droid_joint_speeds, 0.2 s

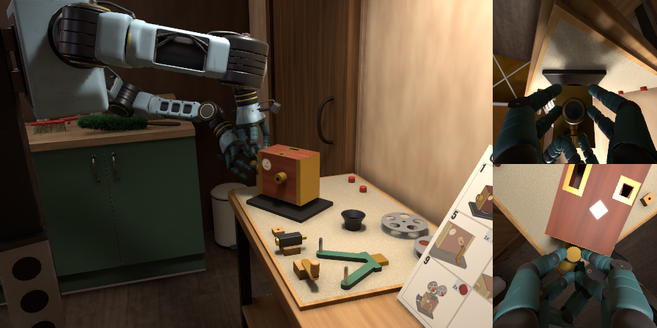R joints 76 30 -91 95 69 -88 -148, 490 -119 143, 10 -14 -99, -83 -56 0, 16, tips 19 -17 131, 19 15 131, -19 6 128, -19 -6 128. L joints 41 20 -66 82 73 -41 -127, 493 -87 85, 17 -75 -64, 97 23 0, 36, tips 19 26 131, 19 -26 131, -19 -27 131, -19 27 131. Torso joints 826. Base. Camera -81 -1028 456, 48 82 -31, 85 -52 -5

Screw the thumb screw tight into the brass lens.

[-0.09, -0.25, 0.17, -0.45, 0.09, -0.25, 1.26, 1.00, 0.000, 0.015, -0.013, 0.000, -0.024, -0.020, 0.000, -0.024, -0.018, 0.000, 0.024, -0.018, 0.00, 0.00, 0.00, 0.00, 0.00, 0.00, 0.00, 0.68, 0.000, 0.000, 0.000, 0.000, 0.000, 0.000, 0.000, 0.000, 0.000, 0.000, 0.000, 0.000, 0.000, 0.000, 0.000, 0.00]
